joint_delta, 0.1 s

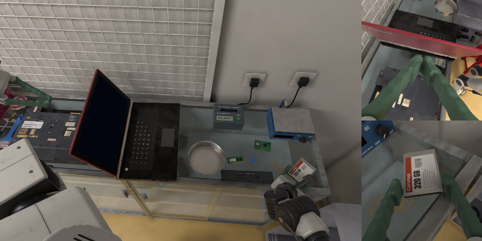R joints 107 20 -109 89 -36 -54 -41, 762 -118 970, 82 1 -57, 2 -100 0, 69. L joints 108 145 -67 117 -69 57 -133, 188 595 1243, 63 -47 -62, -61 -80 -1, 0. Torso joints 495. Camera 236 -55 1850, 34 42 -85, 76 -65 -1

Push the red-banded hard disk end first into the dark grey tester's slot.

R505501513500483505503499
